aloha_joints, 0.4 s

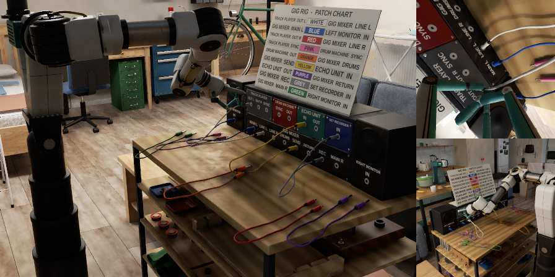R joints 95 14 -126 100 28 -67 1, 731 40 115, 80 -1 -60, -25 90 -35, 28, tips 0 -10 174, -38 -21 122, -4 6 172. Torso joints 410. Base. Camera -212 -1421 569, 45 84 -31, 88 -48 -2
[1.659, 0.249, -2.196, 1.746, 0.492, -1.169, 0.013, 0.16, 0.000, -0.010, 0.174, -0.038, -0.021, 0.122, -0.004, 0.006, 0.172, 0.410, 0.000, 0.000, 0.000]

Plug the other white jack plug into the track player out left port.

[1.565, 0.255, -2.202, 1.727, 0.242, -1.272, 0.104, 0.14, 0.000, -0.008, 0.174, -0.038, -0.021, 0.123, -0.004, 0.001, 0.170, 0.411, 0.000, 0.000, 0.000]
